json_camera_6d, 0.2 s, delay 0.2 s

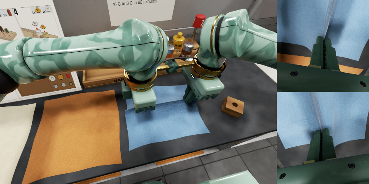R 159 20 403, -1 60 80, -20 -79 58, 2. L 5 45 383, 0 58 81, 20 80 -57, 2. Base. Head -12 54. Camera 385, 0 -58 -81
{"right": {"position": [0.159, 0.020, 0.403], "rotation": [-0.979, 0.158, -0.130, -0.205, -0.787, 0.582], "gripper": 0.002}, "left": {"position": [0.005, 0.045, 0.383], "rotation": [0.979, -0.169, 0.115, 0.204, 0.796, -0.570], "gripper": 0.002}, "base": [0.000, 0.000, 0.000], "head": [-0.202, 0.949]}

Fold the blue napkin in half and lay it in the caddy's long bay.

{"right": {"position": [0.160, -0.003, 0.371], "rotation": [-0.979, 0.158, -0.127, -0.203, -0.788, 0.582], "gripper": 0.000}, "left": {"position": [0.005, 0.022, 0.352], "rotation": [0.979, -0.168, 0.116, 0.204, 0.796, -0.570], "gripper": 0.000}, "base": [0.000, 0.000, 0.000], "head": [-0.203, 0.949]}
